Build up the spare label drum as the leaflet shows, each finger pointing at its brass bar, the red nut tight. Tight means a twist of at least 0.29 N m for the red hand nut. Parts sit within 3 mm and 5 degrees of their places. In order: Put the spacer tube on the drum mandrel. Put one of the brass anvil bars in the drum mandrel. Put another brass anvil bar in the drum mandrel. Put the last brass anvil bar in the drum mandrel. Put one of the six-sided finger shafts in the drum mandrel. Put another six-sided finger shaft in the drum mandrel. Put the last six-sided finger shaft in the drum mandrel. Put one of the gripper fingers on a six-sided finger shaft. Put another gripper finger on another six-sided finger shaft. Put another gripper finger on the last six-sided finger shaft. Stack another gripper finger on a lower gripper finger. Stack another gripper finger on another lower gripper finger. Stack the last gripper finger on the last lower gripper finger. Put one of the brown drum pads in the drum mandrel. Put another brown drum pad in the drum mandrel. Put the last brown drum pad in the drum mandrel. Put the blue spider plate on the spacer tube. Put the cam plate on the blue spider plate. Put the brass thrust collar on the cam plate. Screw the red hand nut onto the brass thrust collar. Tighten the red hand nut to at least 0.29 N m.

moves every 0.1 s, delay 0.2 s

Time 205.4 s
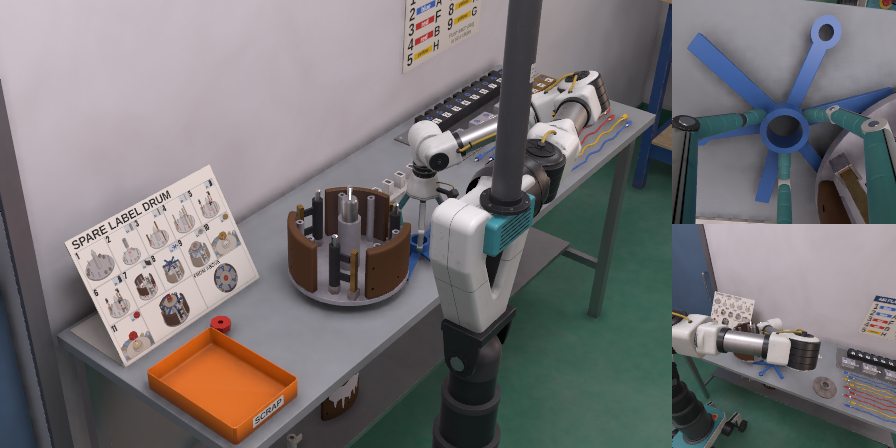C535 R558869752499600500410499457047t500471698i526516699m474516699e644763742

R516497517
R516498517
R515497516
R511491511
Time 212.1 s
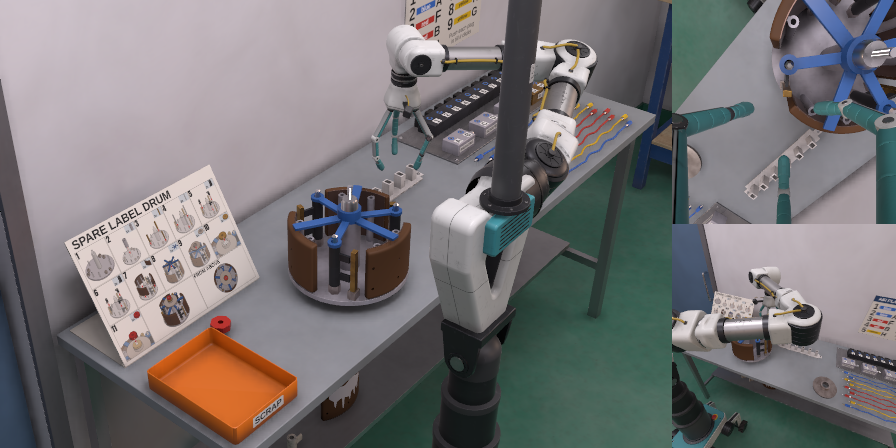C535 R546811753497600499410498543079t500454700i540523699m460523699e639749744

R556528544
R555529544
R555529544
R555531543501501499500
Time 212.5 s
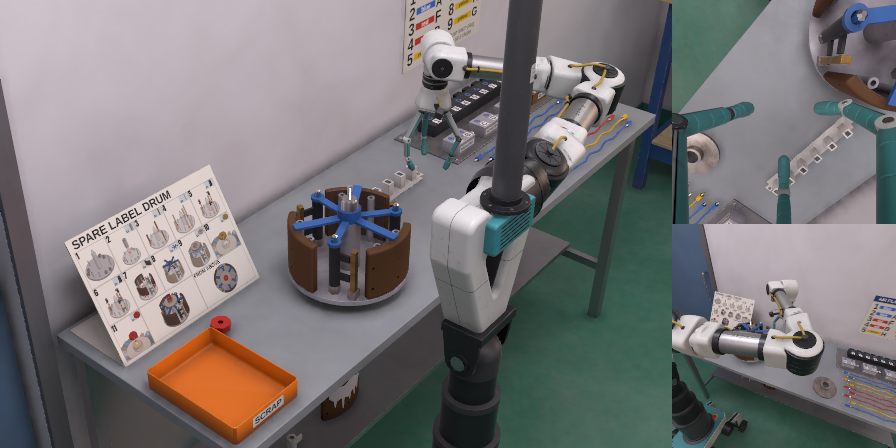C535 R563820767497600499410498543079t500454700i540523699m460523699e650757739

R555532543
R554533543
R554533543501500499500e512510488
R553534542e508508493
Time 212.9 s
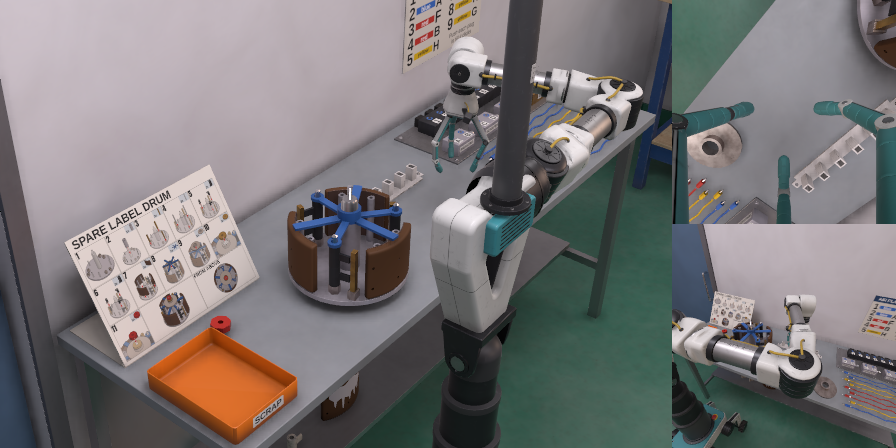C535 R585833785498600499410498543079t500454700i540523699m460523699e661764731

R553535542e504507496
R552537541
R552539540
R550540539
